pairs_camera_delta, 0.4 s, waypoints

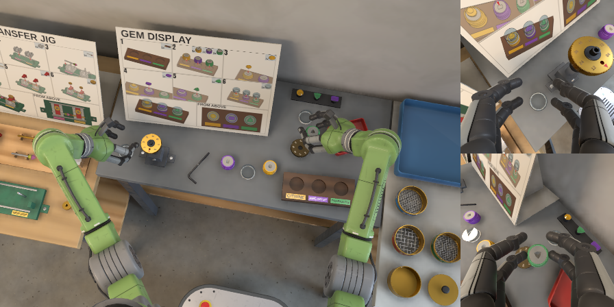R 221 -68 1291, -50 -23 84, 68 -71 21, 29, tips 18 -23 146, 18 22 146, -18 27 147, -18 -25 147. L -293 -35 1300, 44 -9 89, 62 75 -23, 49, tips 18 32 147, 18 -32 147, -18 -32 147, -18 32 147. Base. Camera 1301, 0 -30 -95

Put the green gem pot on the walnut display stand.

R: position x=+59 y=+101 z=-35 rotation rx=-0.8 ry=+0.0 rz=+0.8 grip=-1 thumb thumb_x=+0 thumb_y=+0 thumb_z=+0 index index_x=+0 index_y=+0 index_z=+0 middle middle_x=+0 middle_y=-5 middle_z=-1 ring ring_x=+0 ring_y=+5 ring_z=-1 | L: position x=+0 y=+0 z=+0 grip=+1 thumb thumb_x=+0 thumb_y=+0 thumb_z=+0 index index_x=+0 index_y=+0 index_z=+0 middle middle_x=+0 middle_y=+0 middle_z=+0 ring ring_x=+0 ring_y=+0 ring_z=+0
